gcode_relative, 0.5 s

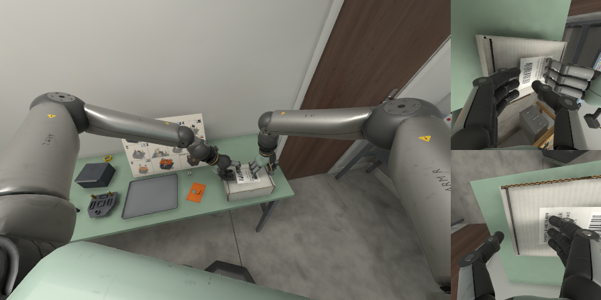R 585 -84 107, 6 -10 -99, -35 93 -12, 76, tips 0 -48 145, 23 47 146, 0 46 147, -23 48 146. L 530 54 131, 22 -55 -81, 29 -75 59, 20, tips 0 19 145, 23 -18 147, 0 -19 147, -23 -18 147. Base. Camera 133 17 721, 66 13 -74, 20 -98 0

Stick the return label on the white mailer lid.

T1 G91 G1 X-6.2 Y17.9 Z24.8 A0.0 B0.0 C0.0 S76.5
T1 M100 (ring) 0.0 5.1 0.0
T2 G91 G1 X-12.8 Y87.9 Z55.9 A4.4 B1.7 C0.2 S20.5
